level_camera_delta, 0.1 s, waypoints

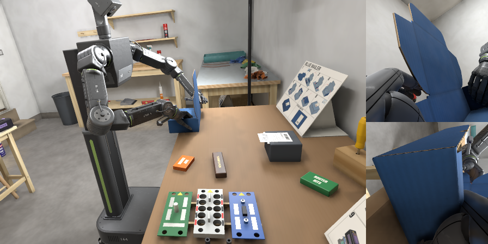R -13 475 1087, 62 78 -11, 12 4 99, 5, tips 9 28 105, 18 46 105, 3 46 105, -11 46 102, -23 46 92. L 51 449 1320, -13 48 -87, -35 80 49, 81, tips 16 9 104, 18 -88 105, 3 -89 106, -10 -90 102, -23 -87 86. Base. Camera 1360, -4 38 93, 100 10 0

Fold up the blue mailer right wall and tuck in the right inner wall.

R502496499500499497495t505514496i499498499m500498499r501499499l500500500 L500505501500500500500t491520490i501499500m500500500r500500500l500499499 B500501500
